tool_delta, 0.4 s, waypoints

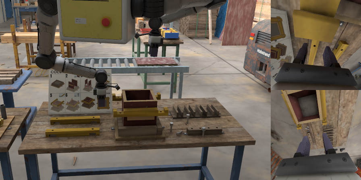R 107 376 1572, -5 100 0, -10 0 100, 40. L -196 695 1589, -1 100 -1, 10 0 -99, 49. Camera 826, 1 36 93, 100 -2 0

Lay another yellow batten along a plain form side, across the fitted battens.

R500500500 L489503585500495500500
